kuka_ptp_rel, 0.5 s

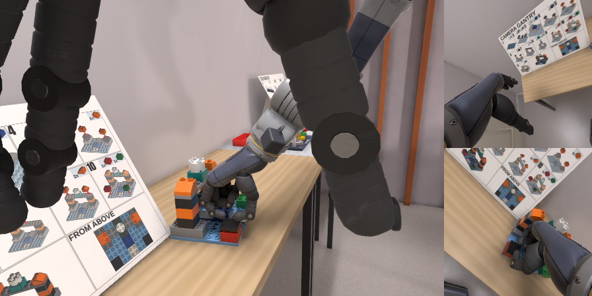R joints 46 35 -113 99 -5 -76 80, 407 -60 38, 0 0 -100, 100 -7 0, 5, tips 17 32 107, 18 62 108, 6 43 74, -10 40 66, -22 39 59. L joints 38 14 -1 135 24 -115 -20, 349 310 259, 0 0 -100, -100 0 0, 96, tips 15 12 123, 21 -106 124, 4 -106 125, -13 -107 122, -28 -104 102. Torso joints 697. Base. Camera 313 394 296, 21 -94 -26, -98 -21 -5

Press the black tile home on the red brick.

R: PTP_REL {A1 -0.53, A2 0.19, A3 -1.00, A4 -1.91, A5 -0.34, A6 1.59, A7 1.66}
R: GRIP(5.6)
R: SET_thumb({thumb_x 0.1, thumb_y -1.8, thumb_z 0.8})
R: SET_index({index_x 0.5, index_y -0.3, index_z 0.1})
R: SET_middle({middle_x 0.0, middle_y 0.9, middle_z -0.2})
R: SET_little({little_x 0.8, little_y 0.0, little_z 0.0})
L: PTP_REL {A1 -0.02, A2 -0.04, A3 -0.02, A4 -0.01, A5 -0.04, A6 0.06, A7 0.00}
